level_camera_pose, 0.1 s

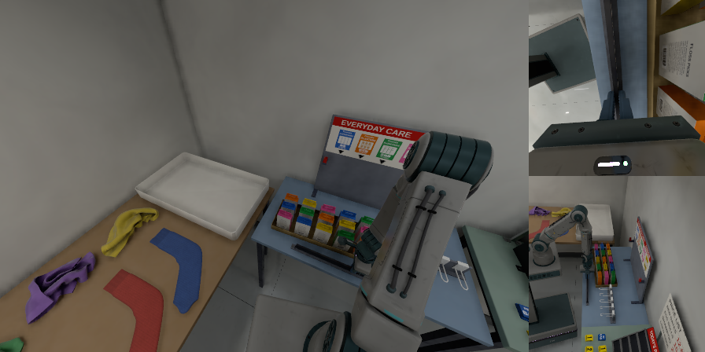R 359 779 297, 0 100 0, 43 0 90, 8. Base. Camera 817, 0 68 74, 100 0 0
R590695324500600500543500590008 B500500500

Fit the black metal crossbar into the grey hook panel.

R590687324500600500543500590000
